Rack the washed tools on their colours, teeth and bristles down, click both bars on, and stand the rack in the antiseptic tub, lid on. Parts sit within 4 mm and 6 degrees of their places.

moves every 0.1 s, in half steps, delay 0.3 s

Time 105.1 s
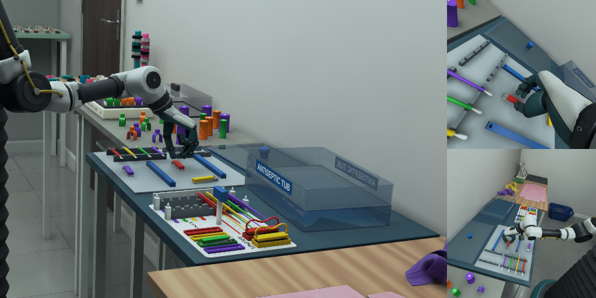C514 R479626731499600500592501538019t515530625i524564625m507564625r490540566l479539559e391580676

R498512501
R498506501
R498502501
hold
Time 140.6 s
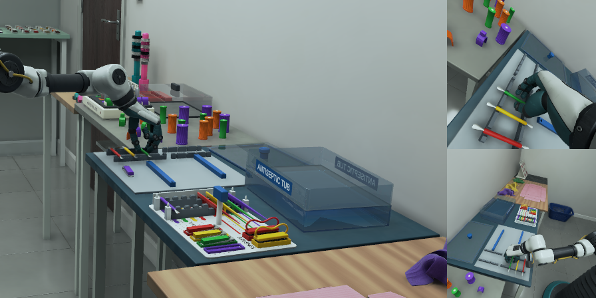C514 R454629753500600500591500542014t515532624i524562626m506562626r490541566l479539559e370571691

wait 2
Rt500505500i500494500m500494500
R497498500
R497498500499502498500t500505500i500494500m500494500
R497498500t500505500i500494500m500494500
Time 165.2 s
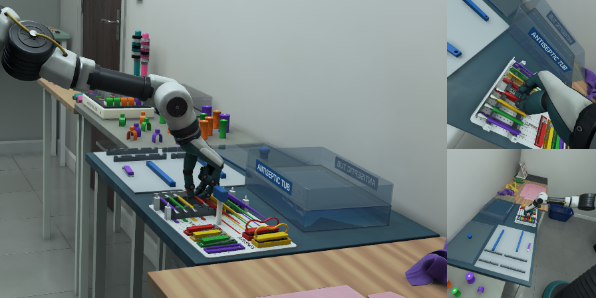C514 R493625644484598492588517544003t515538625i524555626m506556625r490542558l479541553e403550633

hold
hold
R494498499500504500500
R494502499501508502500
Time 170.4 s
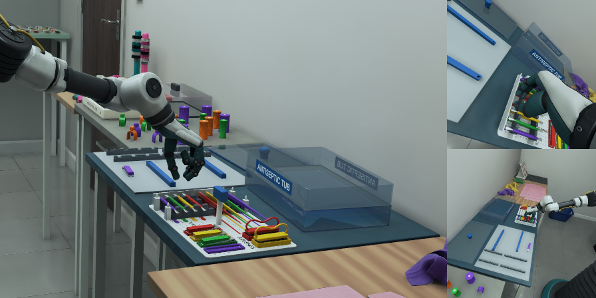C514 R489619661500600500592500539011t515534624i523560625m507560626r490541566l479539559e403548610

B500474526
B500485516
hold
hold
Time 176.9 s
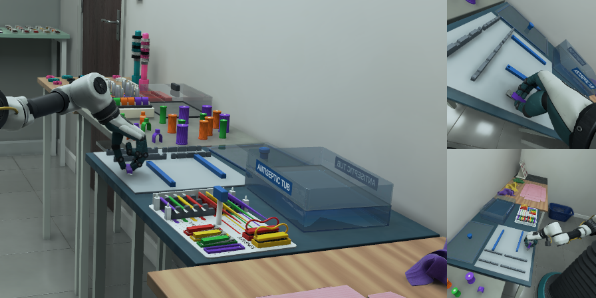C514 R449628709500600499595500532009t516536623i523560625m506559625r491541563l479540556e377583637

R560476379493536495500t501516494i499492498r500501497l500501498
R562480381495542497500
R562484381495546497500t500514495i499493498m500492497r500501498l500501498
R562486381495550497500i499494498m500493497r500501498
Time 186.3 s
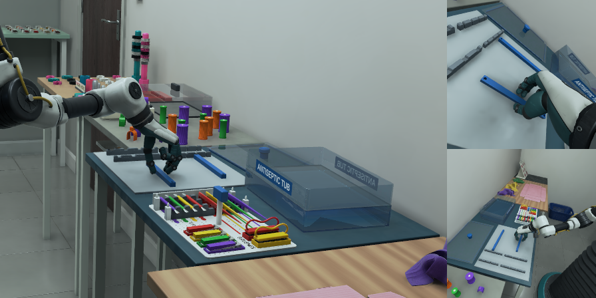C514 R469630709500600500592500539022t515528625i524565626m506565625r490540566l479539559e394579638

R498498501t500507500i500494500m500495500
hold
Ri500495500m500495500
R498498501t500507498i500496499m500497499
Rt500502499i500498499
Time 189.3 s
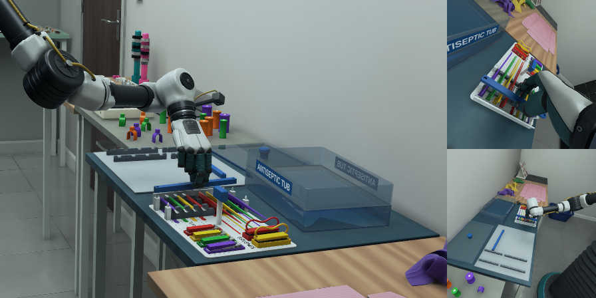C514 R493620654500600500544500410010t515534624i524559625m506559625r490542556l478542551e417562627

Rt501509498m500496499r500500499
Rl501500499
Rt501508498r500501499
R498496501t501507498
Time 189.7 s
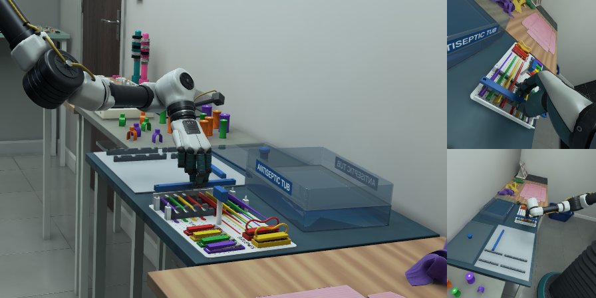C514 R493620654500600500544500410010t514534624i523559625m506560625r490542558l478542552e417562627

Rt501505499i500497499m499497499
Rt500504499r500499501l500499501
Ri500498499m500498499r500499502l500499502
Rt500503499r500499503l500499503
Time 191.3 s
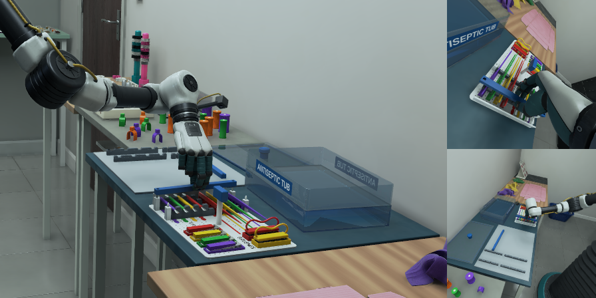C514 R494622654497600500541501409010t514534624i524559625m507560625r490541560l479541554e418563630

Rt501509498r500501498
R497496500r500501498l500501498
Rt501508498
Rt501507498i499497499m500496498
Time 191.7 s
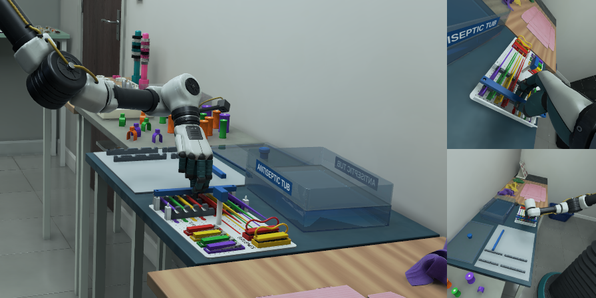C514 R494624654495600500540502408010t514534624i524559625m506559625r490543557l478541552e418564632

Rt501506498m500497498l501499501
Rt501504499i500498500m500498499r500499501
R498498501t500502500i500499500m500499500r500500501l500500501
Rt500499500i500501500m500501500r500500499l500501499
R498500501t500497500i500503500m500503500r500501499
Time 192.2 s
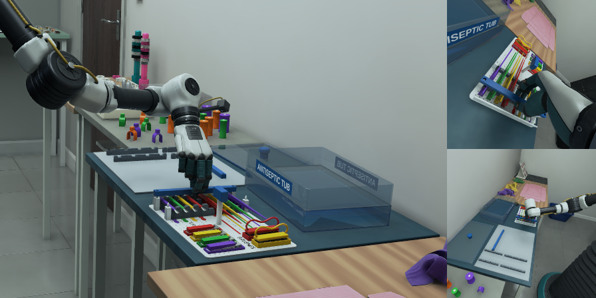C514 R494624653495600500540502408011t515534624i524559625m506560625r490543557l478541552e418564632

R497496500t500497500i500504500m500504500l500500499
R498486501m500502500
R498474504500498500500r500498503l500499503
R502468524500486500500r500499503
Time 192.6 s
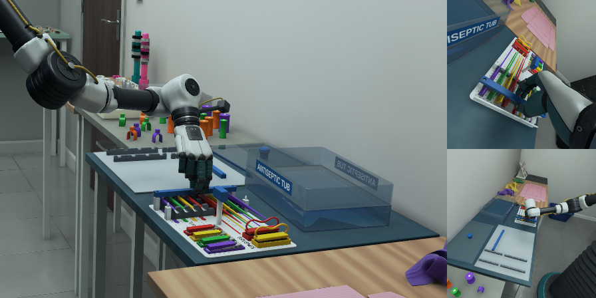C514 R494624654495600500540502408016t514531625i524562626m506563625r490543557l478542551e418564632

R504470549502470499500r500497504l501498506
R509476579502452499500r500499506l501499503
R510484596500442497500l500500503
R512490608500436497500l500500502
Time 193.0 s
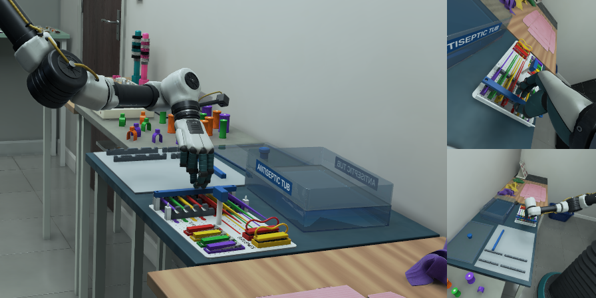C514 R494620656495600500546502411018t514530625i524563626m506563625r490542559l478541554e418563631

R512494608500434497500r500500502
R513498606502434499500
R512500605502434499500l501500501
R512502608503434497500
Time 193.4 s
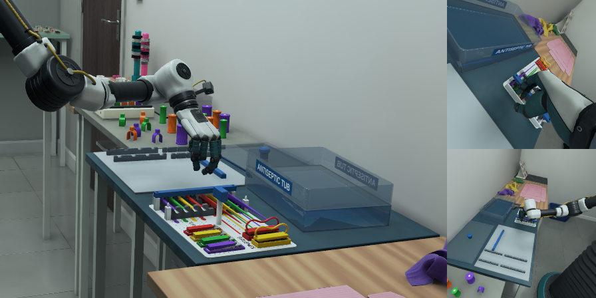C514 R497617675497600499577502436018t514530625i524563626m506563625r490541565l478540558e416567639

R512504608503434497500
R512506605503436497500l500499501
R512506602503436497500
R510510593503440500500
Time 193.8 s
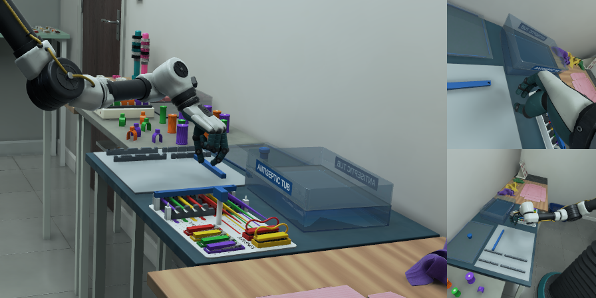C514 R500618699498600498598501482018t514530625i524563626m506563625r490540566l479540559e413569653

R508512582503448500500
R507514565503458500500
R503516550504468499500
R500514531502480499500
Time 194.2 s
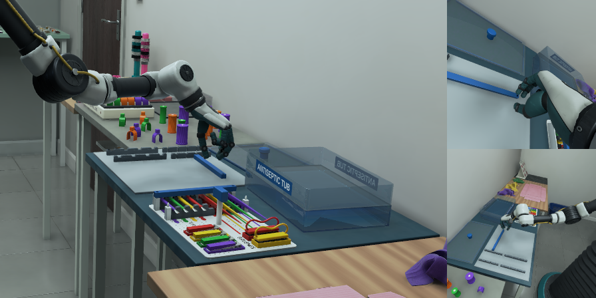C514 R503621718499600499598501522018t514530625i524563626m506563625r490540566l479539560e415567664

R498514517502488499500
R498508507
hold
hold
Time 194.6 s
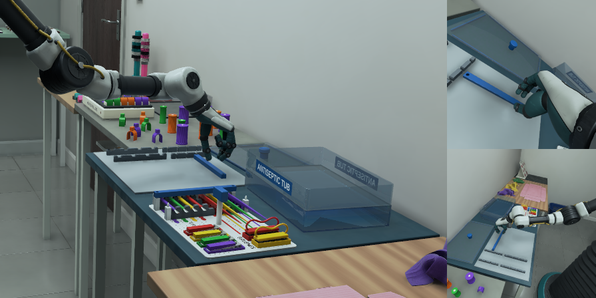C514 R504624725499600500593501538018t514530625i524563626m506563625r490540566l479539560e415564670

hold
hold
hold
R497494497
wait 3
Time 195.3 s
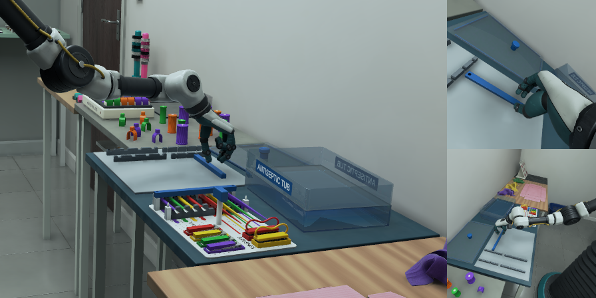C514 R504625726500600500592500539018t514530625i524563626m506563625r490540566l479539560e416564671

R496502498t501498500i500502500m500502500
R496508498
R496514498
R497516500
R496516498
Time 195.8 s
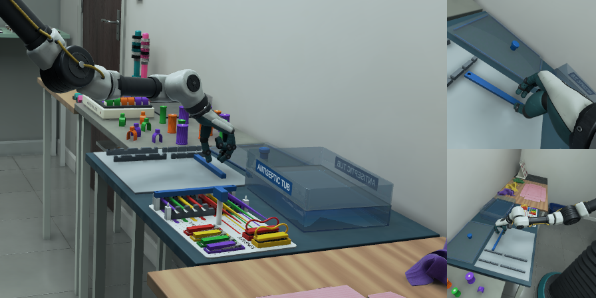C514 R504626725499600500592500539020t515529625i524564626m506564625r490540566l479539560e415564671

R497512500
R497506500
R497502500
hold
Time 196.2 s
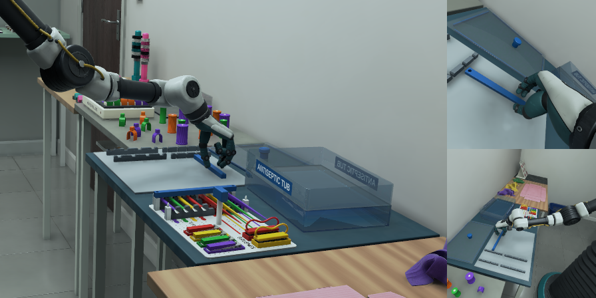C514 R503629725499600500592500539022t515528625i524565626m506565625r490540566l479539560e415563673

hold
hold
R497498497t500507500i500494500m500495500
hold
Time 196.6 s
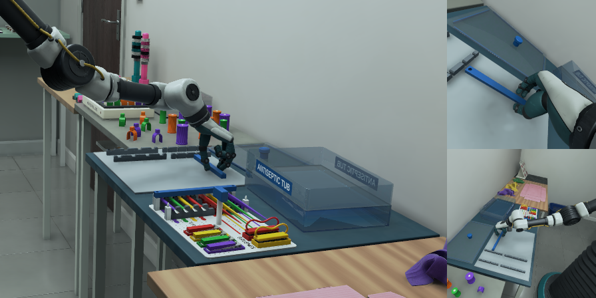C514 R503631726500600500592500539022t515528625i524565626m506565625r490540566l479539560e415563673

Ri500495500m500495500
R497496500t500505498i499497499m500498499l500500499
Rt500509497i499495498m500497498r500500497l501501498
R497494500t500507498i499497499m500498499l501500497
R496484495t501508498i499496499m500497499r500500497l501500497
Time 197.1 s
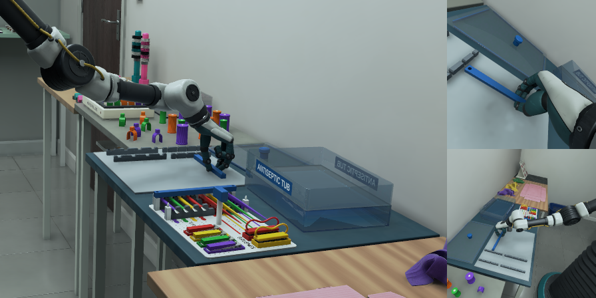C514 R504631725500600500592500539012t515534625i524560626m506560625r490540566l479539560e415563673

R497476487498506501500t501511497i499495499m500496499r500500497
R494470461497520503500t501510497i499494498r500500497l500500497
R490466432497534503500t501509497r500500497
R488464401497550503500t501507498i500495499m499497499r500500497l500501498
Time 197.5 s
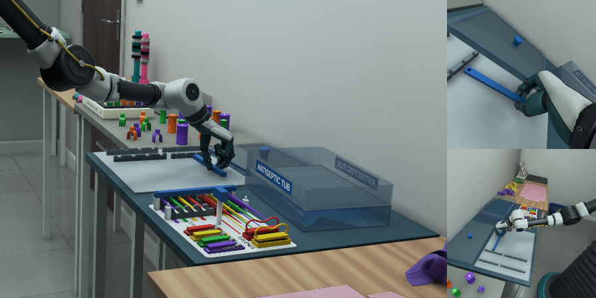C514 R503629724499600500593501537010t515535624i523560626m507560625r490540562l479539556e415564671

R486462381497560503500t501506498i500496499r500501498l500501498
R485462369497566503500
R483466368498568501500r499502499l500501499
R483468368498568501500t501506499i499497499m500498499l500501500
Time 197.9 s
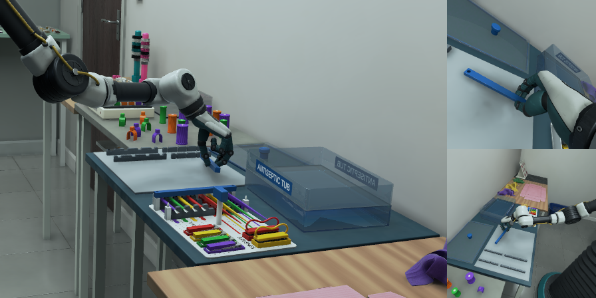C514 R502623707497600499600503507010t515535624i524560626m506560625r490540559l479540553e414569656

R483472368498568501500r500501500
R483476368498566501500r500500501
R482480366500564500500
R481484365500562500500t501505499m500499500l500500501
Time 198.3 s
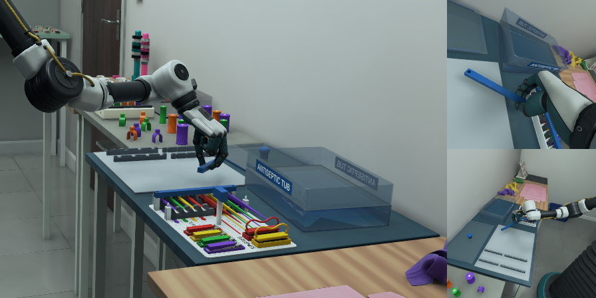C514 R498617681496600500592503462010t515534625i524560626m506560625r490542558l478541553e415567637

R482488366499562498500t500504499i500497499r500500501l501499502
R484494381499556498500t500503499i500498499r500499502
R487502397497546497500m500499500r500499502l501499502
R489510418497536497500t500502499r500499502l500500502
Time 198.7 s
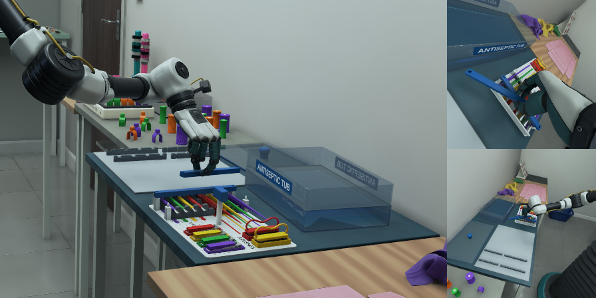C514 R495615655497600501568503427011t515534625i524560626m506560625r490542559l478541554e420555616

R491518440497526500500t501503499r500500502l500500502
R493520464497516500500t501505498i499497499l500500501
R496518483t501507498i499496499m500498499r500500499l500500499
R497510497499502498500t501508498m500497499r500501497l500501498
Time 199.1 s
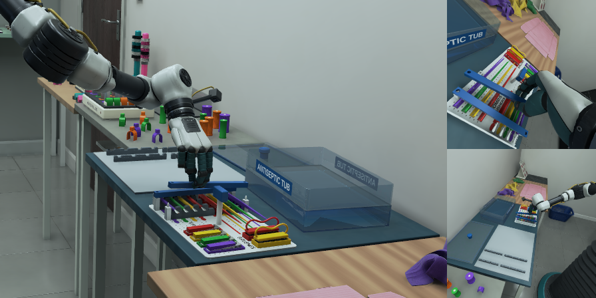C514 R493617637499600501547501412011t515534625i524560626m506560625r490541562l479540556e423545607

R497502500t501510497i499494498m500496498r500500497l501501498
Rr500500497l501501498
Rr500501497l500501498
Rl500500498
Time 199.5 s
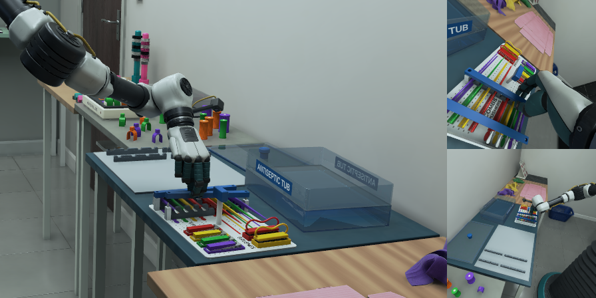C514 R493620635500600500544500410010t515535624i524560626m506560625r490541560l478541555e421547608

Rl500500498
Rr499501498
R498496504
hold
hold
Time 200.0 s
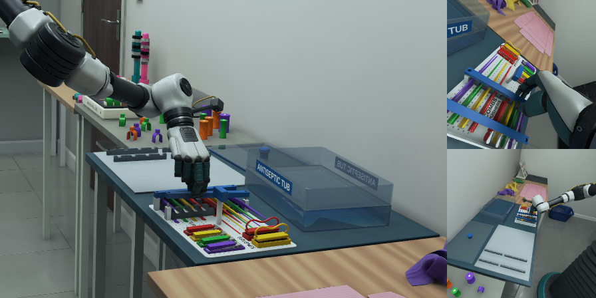C514 R493620635500600500544500410010t515535624i524559625m506560625r490542557l478541552e421547608

hold
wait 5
R498500501501500494500
R496504501499500490500
R494510502500500487500
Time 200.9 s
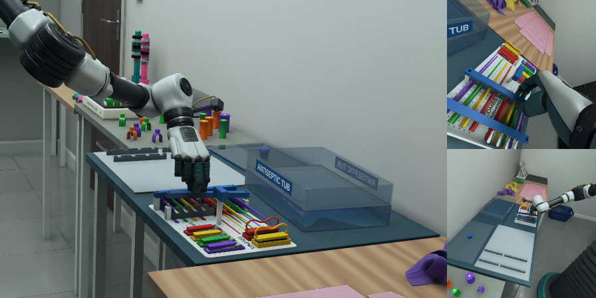C514 R493620635500600500544500410010t515535624i524559625m506560625r489543556l478541551e421548608

R494510502500500487500
R496510501499500490500
R497506500
R500502500
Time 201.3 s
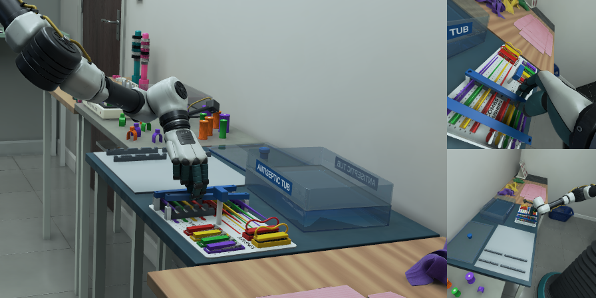C514 R492622635507600500544496410010t515535624i524559625m506560625r489543556l478541551e418550608

hold
R498498501
hold
hold
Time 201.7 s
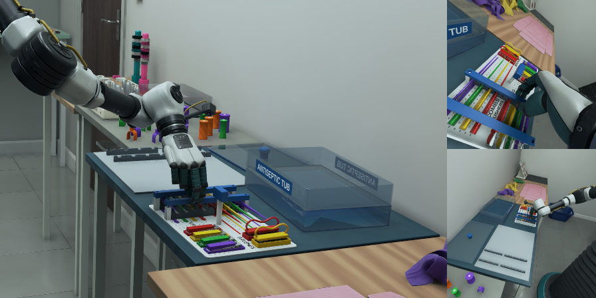C514 R493624635509600499544495410010t515535624i524559625m506560625r489543556l478541551e417552608

R498498501t500505499i500497499m500498499
Rt500501500i500500501m500499500
Rt500498500i500502500m500502500
Rt500497500i500503500m500503500
R498486504
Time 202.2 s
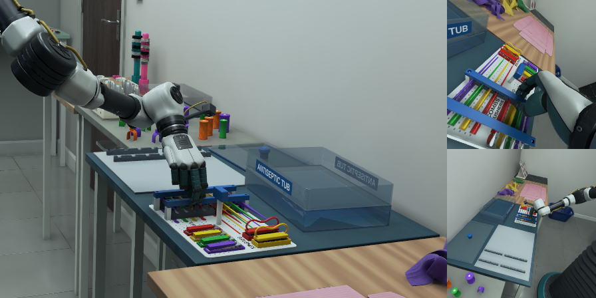C514 R492624635509600499544495410011t515534624i524560626m506560625r489543556l478541551e417552608

R495472507500496500500m500501500r500500501l500500501
R482460523500482503500r500498504
R468454543501464504500t500499500r500499503l501498505
R453454568499446506500r500498506l501499503
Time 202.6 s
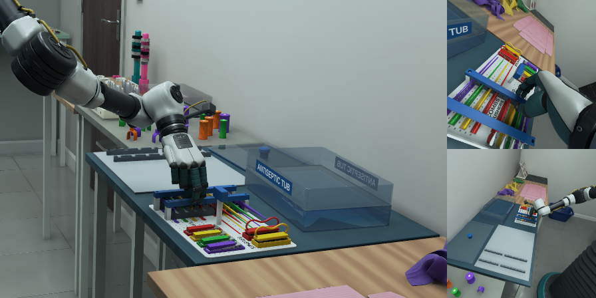C514 R492622635509600499544495411016t515531624i524563626m506563625r489543556l478541551e418550607

R438454585501436507500
R431458595499432508500r500500504l500500502
R427462600498430507500r500500502
R426466601498428507500r500500502
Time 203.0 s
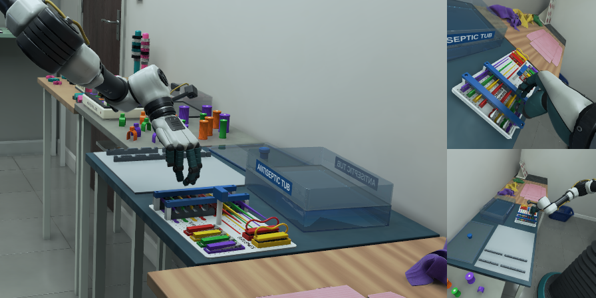C514 R484614647506600502571497430017t515531624i524563626m506563625r490540562l478540555e423536600

R425468597497430505500r500500502l500500502
R433472579497440503500
R445480562498454501500
R460488539498466501500l501500501
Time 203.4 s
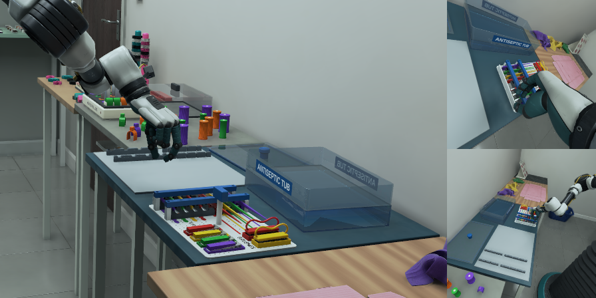C514 R469607666500600501596500471017t515530624i524563626m506563625r490540565l478540557e422534598

R474496525500478500500
R486498512499488498500
Rl500499501
hold
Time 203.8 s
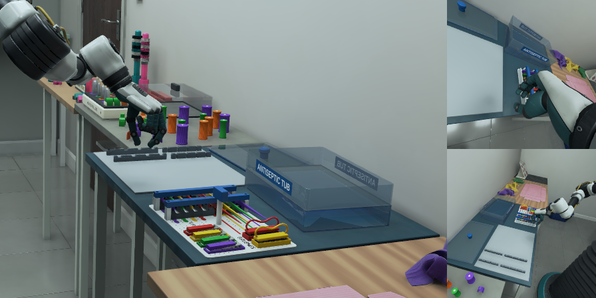C514 R461604674500600500600500496017t515530624i524563626m506563625r490540566l479540559e415543597

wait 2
R498500504
R499502506
R499502506
hold
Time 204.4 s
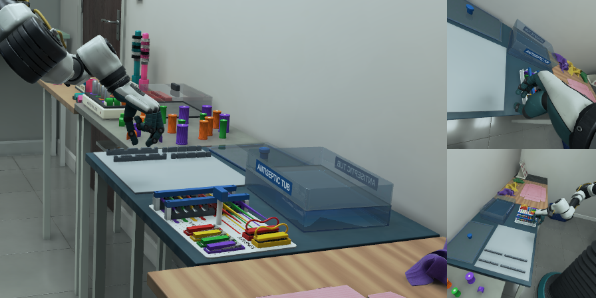C514 R460604675500600500600500498017t515530624i524563626m506563625r490540566l478539560e414545597

hold
hold
B501497498
B503490493
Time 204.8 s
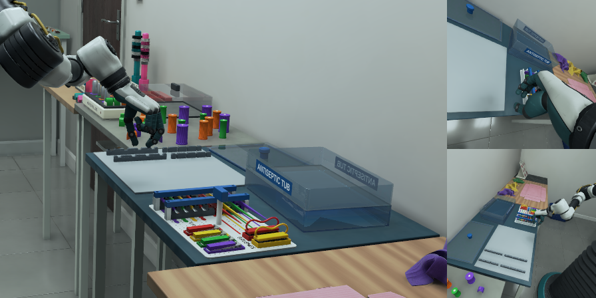C514 R460604675500600500600500498017t515530624i524563626m506563625r490540566l478539560e413547598

B506479485
R504502502 B510468476
B512458469
R506502501501500502500 B514451465
B515446462
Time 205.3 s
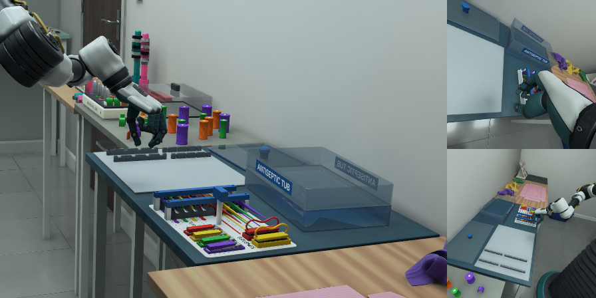C514 R465604670501600500600499495017t515530624i524563626m506563625r490540566l478539560e418547593

B516445460
R495496504 B515446460
B513450463
B512456468
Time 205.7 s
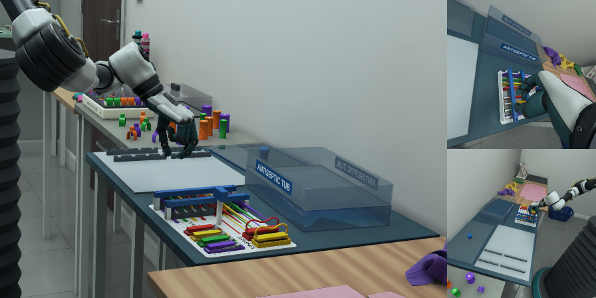C514 R486605650500600500599500485017t515530624i524563626m506563625r490540566l478539560e431545577

B510465475
B507475482
B504486489
hold
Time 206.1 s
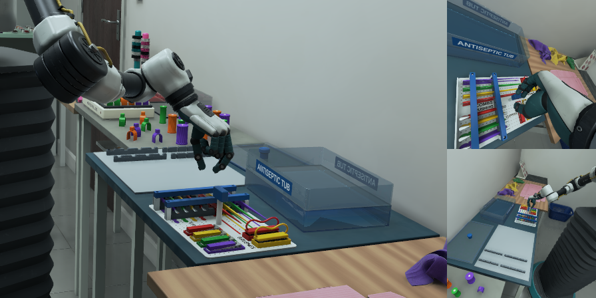C514 R504605628500600500597500475017t515530624i524563626m506563625r490540566l478539560e440546562

hold
hold
hold
hold
